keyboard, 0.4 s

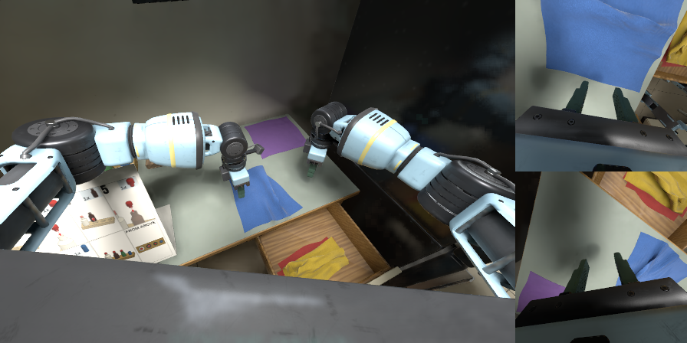R 194 504 439, 1 100 1, -38 1 -93, 47. L -64 519 363, 1 100 0, 37 -1 -93, 45. Base. Head 5 50. Camera 1406, 0 77 64, 100 0 0

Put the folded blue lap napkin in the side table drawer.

R> a6 f2 e16 L> f4 w1 e1
